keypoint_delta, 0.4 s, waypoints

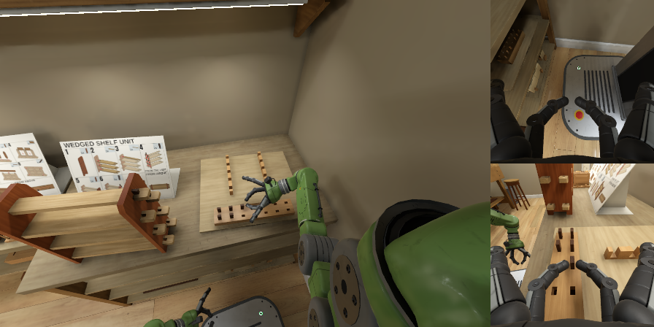R 6 674 402, -91 40 -14, -15 0 99, 126, tips 19 -102 130, 18 101 130, -18 13 146, -18 -13 147. L -135 1012 35, 67 71 22, 31 0 -95, 126, tips 18 100 131, 18 -101 130, -18 -13 146, -18 12 146. Base. Head -18 48. Camera 1555, 0 74 67, 100 0 0

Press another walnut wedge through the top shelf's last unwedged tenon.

R491509498500502501500503501i500500500m500501500r500499500 L500500500t500501499i500500500m500500500r500500500 B500500500
